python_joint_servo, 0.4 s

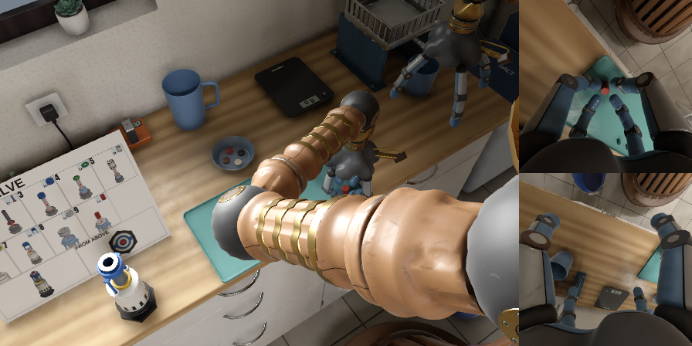R joints 99 61 -115 126 52 -89 -16, 424 -423 216, 0 0 -100, 64 77 0, 195, tips 0 -110 179, 109 0 179, 0 109 179, -109 0 179. L joints 8 46 -101 82 46 -76 72, 473 -147 39, 0 0 -100, -98 21 0, 32, tips 0 26 178, 24 0 177, 0 -25 177, -25 0 177. Torso joints 668. Camera 131 458 1050, 43 -39 -81, -72 -69 -5
right.servo_j([1.722, 1.058, -2.004, 2.195, 0.913, -1.557, -0.284])
right.gripper.move(0.195)
right.move_thumb(0.000, -0.110, 0.179)
right.move_index(0.109, 0.000, 0.179)
right.move_middle(0.000, 0.109, 0.179)
right.move_ring(-0.109, 0.000, 0.179)
left.servo_j([0.142, 0.800, -1.764, 1.432, 0.809, -1.332, 1.256])
left.gripper.move(0.032)
left.move_thumb(0.000, 0.026, 0.178)
left.move_index(0.024, 0.000, 0.177)
left.move_middle(0.000, -0.025, 0.177)
left.move_ring(-0.025, 0.000, 0.177)
torso.move(0.668)

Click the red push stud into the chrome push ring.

left.servo_j([0.144, 0.796, -1.766, 1.427, 0.803, -1.325, 1.254])
left.gripper.move(0.029)
left.move_thumb(0.000, 0.024, 0.179)
left.move_index(0.024, 0.000, 0.179)
left.move_middle(0.000, -0.025, 0.179)
left.move_ring(-0.024, 0.000, 0.179)
